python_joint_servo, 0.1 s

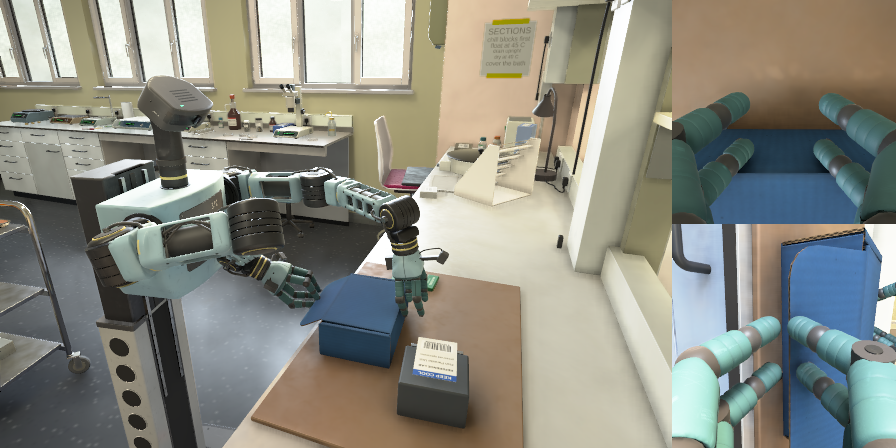R joints 107 -2 -118 134 -143 98 -37, 368 35 60, 84 14 -52, 53 -6 84, 4, tips 19 -10 131, 19 10 131, -19 17 131, -19 -10 131. L joints 95 0 -93 46 -92 82 -50, 621 5 87, 21 -2 -98, -12 -99 0, 44, tips 18 30 131, 19 -30 131, -19 -30 131, -19 30 131. Torso joints 683. Base. Camera 623 -844 608, -20 91 -36, 98 21 -1
right.servo_j([1.863, -0.028, -2.051, 2.333, -2.491, 1.703, -0.649])
right.gripper.move(0.004)
right.move_thumb(0.019, -0.010, 0.131)
right.move_index(0.019, 0.010, 0.131)
right.move_middle(-0.019, 0.017, 0.131)
right.move_ring(-0.019, -0.010, 0.131)
left.servo_j([1.657, 0.000, -1.622, 0.803, -1.610, 1.435, -0.878])
left.gripper.move(0.044)
left.move_thumb(0.018, 0.030, 0.131)
left.move_index(0.019, -0.030, 0.131)
left.move_middle(-0.019, -0.030, 0.131)
left.move_ring(-0.019, 0.030, 0.131)
torso.move(0.683)
base.move(0.000, 0.000, 0.000)

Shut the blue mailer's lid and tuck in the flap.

right.servo_j([1.887, -0.044, -2.088, 2.323, -2.504, 1.680, -0.618])
right.gripper.move(0.001)
right.move_thumb(0.019, -0.005, 0.131)
right.move_index(0.019, 0.005, 0.131)
right.move_middle(-0.019, 0.016, 0.131)
right.move_ring(-0.019, -0.005, 0.131)
left.servo_j([1.655, -0.003, -1.622, 0.797, -1.610, 1.433, -0.881])
left.gripper.move(0.045)
